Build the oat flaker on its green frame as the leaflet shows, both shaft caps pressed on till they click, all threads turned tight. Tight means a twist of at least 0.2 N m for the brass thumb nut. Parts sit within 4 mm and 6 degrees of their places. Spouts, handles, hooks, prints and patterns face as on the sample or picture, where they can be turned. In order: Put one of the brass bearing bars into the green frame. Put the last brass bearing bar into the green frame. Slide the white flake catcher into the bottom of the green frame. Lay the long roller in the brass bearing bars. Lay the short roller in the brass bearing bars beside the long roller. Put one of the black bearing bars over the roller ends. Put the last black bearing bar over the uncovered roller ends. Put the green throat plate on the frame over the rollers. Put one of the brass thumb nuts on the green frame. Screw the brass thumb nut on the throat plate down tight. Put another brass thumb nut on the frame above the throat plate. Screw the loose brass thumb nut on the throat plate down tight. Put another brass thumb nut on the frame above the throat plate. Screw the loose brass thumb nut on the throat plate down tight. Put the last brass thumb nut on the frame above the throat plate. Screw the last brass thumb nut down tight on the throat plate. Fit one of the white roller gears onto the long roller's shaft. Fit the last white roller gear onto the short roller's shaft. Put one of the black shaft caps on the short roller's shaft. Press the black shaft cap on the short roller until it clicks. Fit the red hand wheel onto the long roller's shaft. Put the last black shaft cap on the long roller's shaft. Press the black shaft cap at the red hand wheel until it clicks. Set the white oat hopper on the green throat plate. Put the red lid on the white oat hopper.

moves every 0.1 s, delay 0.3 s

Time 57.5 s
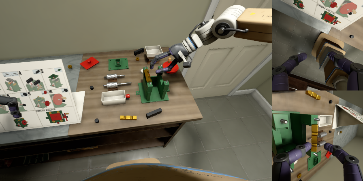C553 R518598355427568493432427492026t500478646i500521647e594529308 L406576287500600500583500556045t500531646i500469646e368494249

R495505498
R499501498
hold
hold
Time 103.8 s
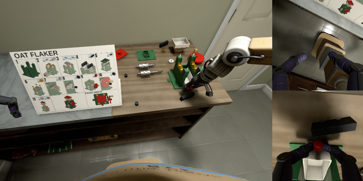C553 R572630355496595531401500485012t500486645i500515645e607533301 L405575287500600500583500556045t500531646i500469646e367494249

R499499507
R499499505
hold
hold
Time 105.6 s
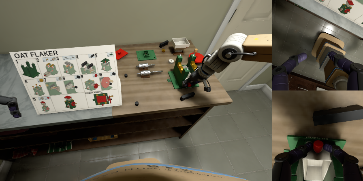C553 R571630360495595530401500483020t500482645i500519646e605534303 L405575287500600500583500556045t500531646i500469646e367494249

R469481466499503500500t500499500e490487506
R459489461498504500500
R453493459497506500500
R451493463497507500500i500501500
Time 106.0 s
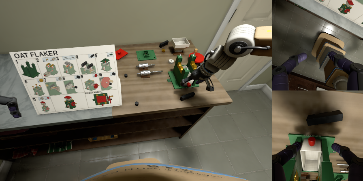C553 R567620353495595531401500485065t500457646i500539647e607529301 L405575287500600500583500556045t500531646i500469646e367494249

R452491482498506499500
R455489504497506499500
R470490531497507500500e460492511
R486491550498506500500
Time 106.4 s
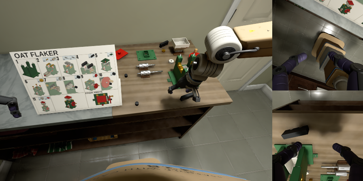C553 R545616338499596528400500494066t500458646i500540647e592525309 L405575287500600500583500556045t500531646i500469646e367494250

R498492555499505500500
R502493550499504500500
R502494537
R502495526501501501500
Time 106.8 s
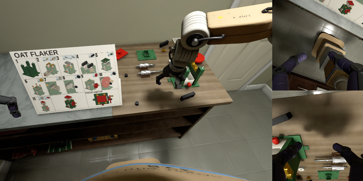C553 R537613353502597525400501502066t500458646i500541647e580523312 L405575287500600500583500556045t500531646i500469646e368494249

R502497512
hold
hold
hold
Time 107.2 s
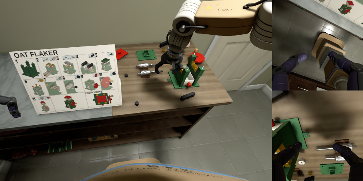C553 R537611367502597524400500506066t500458646i500541647e571524313 L405575287500600500583500556045t500531646i500469646e368494249

R501499499
B501500501
B505500511
B513499528
B520498545
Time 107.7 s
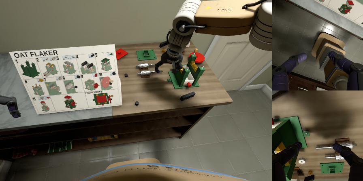C553 R537611368502597524400500506066t500458646i500541647e571524314 L405575287500600500583500556045t500531646i500469646e368494249

B523498551
B522499548
B515499533
hold
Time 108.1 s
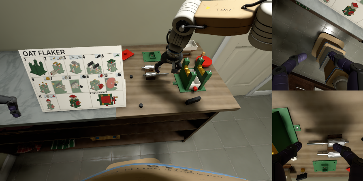C553 R537611368501597524400500506066t500458646i500541647e568524317 L405575287500600500583500556045t500531646i500469646e367494249

hold
hold
hold
hold
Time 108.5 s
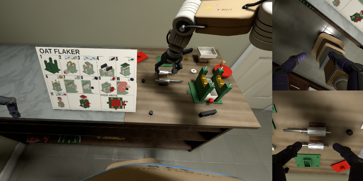C553 R537611367502597524400500506066t500458646i500541647e572524312 L406575286501600500583500556045t500531646i500469646e368494247

hold
hold
hold
hold
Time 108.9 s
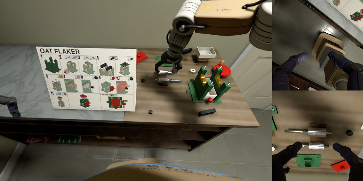C553 R537611368502597524400500506066t500458646i500541647e571524314 L405575287500600500583500556045t500531646i500469646e368494249

hold
R501508500
R501518501
R502525503
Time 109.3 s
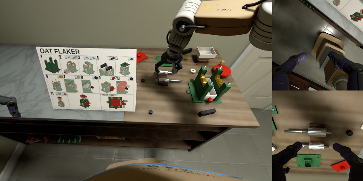C553 R537611368502597524400500506066t500458646i500541647e571524314 L405575287500600500583500556045t500531646i500469646e368494249

R502528503501499500500
R501524502
R501516502
R501511501
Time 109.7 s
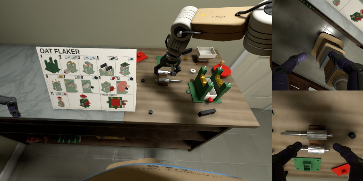C553 R537620369502597524400500506066t500458646i500541647e569531314 L405575287500600500583500556045t500531646i500469646e368494249

R501508500
R501506500
R501506500
R501504500
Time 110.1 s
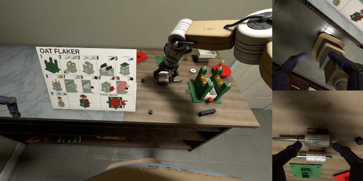C553 R537626370502597525400500505066t500458646i500541647e567534314 L405575287500600500583500556045t500531646i500469646e368494249

hold
R502501499
hold
Rt500505500i500495500
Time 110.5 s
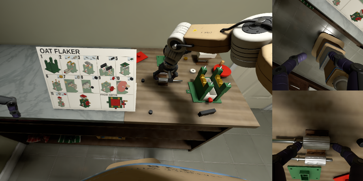C553 R537629371501597525400500505065t500458646i500540646e566536314 L405575287500600500583500556045t500531646i500469646e368494249

hold
Rt500505500
Rt500499500
Rt500499500i500495501
hold
Rt500507499i500491499
Rt500521496i500473493
Rt500533491i500457484
Rt500533490i500457482
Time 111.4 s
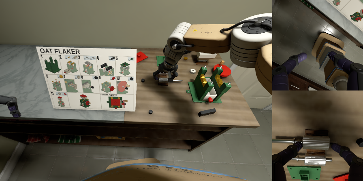C553 R537629371501597525400500505062t500459646i500537646e566536314 L405575287500600500583500556045t500531646i500469646e368494249

Rt500535488i500455480
hold
hold
R501490498i500455481
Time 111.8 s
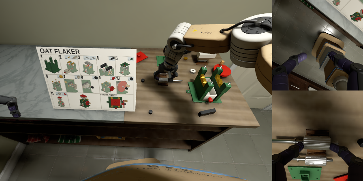C553 R537629371501597525400500505052t500464645i500532645e566536314 L405575287500600500583500556045t500531646i500469646e368494249

R501478498
R505462498
R509451495
R515442493t500533489i500453480e519463496
R520441491e521461493
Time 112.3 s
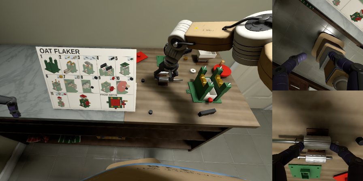C553 R537625370501597525400500505052t500464645i500533646e567534314 L405575287500600500583500556045t500531646i500469646e368494249

R527443488499501500500
R533447486e530466486
R542460483e536471482
R551470479e543479479
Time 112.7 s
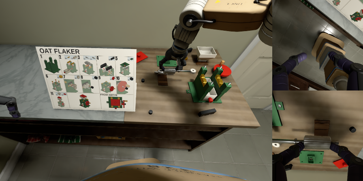C553 R544602368501597525400500505052t500465645i500533646e579516311 L405575286500600500583500556045t500531646i500469646e368494249

R555484477e547491477
R557493476500501500500e547500475
R556503477e544506474
R555509477
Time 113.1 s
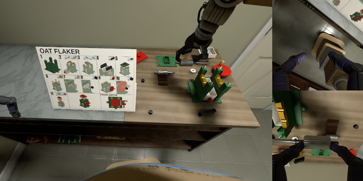C553 R559588362501597525400500505052t500464645i500533646e592508304 L405575287500600500583500556045t500531646i500469646e368494249

R546517481
R538523484
R524523489
R511518494
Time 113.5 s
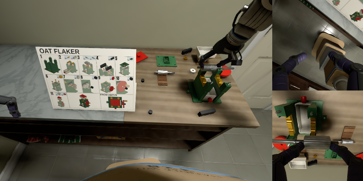C553 R584590351501597525400499506052t500464645i500533646e615512290 L405575287500600500583500556045t500531646i500469646e367494249

R503509497
hold
hold
hold
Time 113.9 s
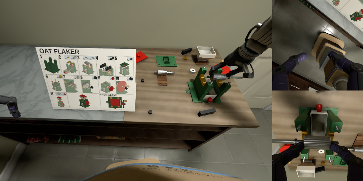C553 R592599348501597525400499506052t500464645i500533646e619517287 L405575287500600500583500556045t500531646i500469646e367494249

hold
R498501499
R498506499
R498508499500499501500
R499508499
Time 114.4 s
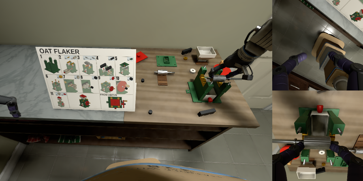C553 R593600348501597525400500506052t500464645i500533646e620517287 L405575287500600500583500556045t500531646i500469646e367494249

R500507499
R500506498
R499504498
R499503498
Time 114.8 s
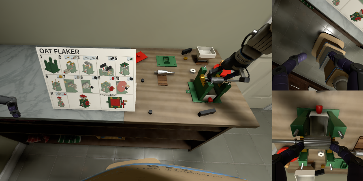C553 R592604348500597525400499505052t500464645i500533646e620519288 L405575287500600500583500556045t500531646i500469646e367494249

R499502499
R499501499
R499500499
hold
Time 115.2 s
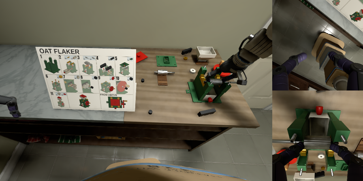C553 R592607348500597525400499505052t500464645i500533646e620520288 L405575287500600500583500556045t500531646i500469646e367494249

hold
R500500499t500526493i500463487
Rt500509499i500487498
Rt500499500i500501500
Rt500497500i500503500
Rt500497500i500503500
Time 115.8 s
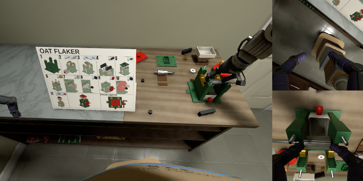C553 R592608348500597525400499505053t500464645i500533646e620521288 L405575287500600500583500556045t500531646i500469646e367494250

hold
R500500498t500498500
Ri500502500
hold
hold
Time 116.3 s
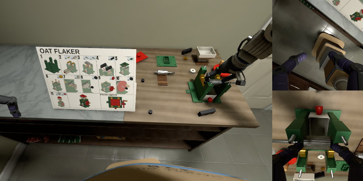C553 R592608348500597525400499505058t500461645i500536646e620521288 L405575287500600500583500556045t500531646i500469646e367494250

R501490498t500496500i500506500
R499479498t500496501i500506501
R488470503501500500500t500499501i500504501
R476469510502500500500i500501500
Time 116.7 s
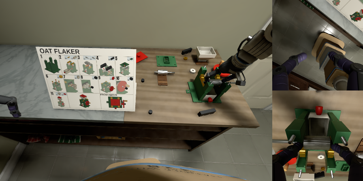C553 R592608348500597525400499505060t500460645i500537646e620521288 L405575287500600500583500556045t500531646i500469646e367494250

R463472519503500499500i500499500
R453478526504500499500t500501500
R448488529505500500500
R447498530506500500500e455496529
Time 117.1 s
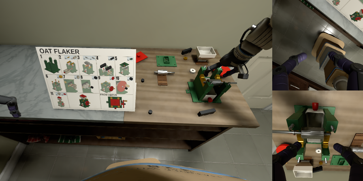C553 R588598350500596526400499505068t500458646i500542647e617517290 L405575287500600500583500556045t500531646i500469646e367494250

R450511528506501499500
R452522526506500499500
R456532524506500500500
R461537522506500500500
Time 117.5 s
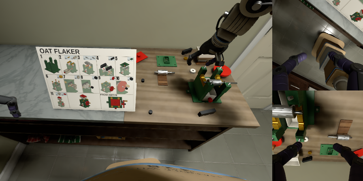C553 R565593364502594533400500505066t500458646i500541647e596513304 L405575287500600500583500556045t500531646i500469646e367494249

R466537520506500500500
R470533517505500500500
R477526513
R485516508502500500500
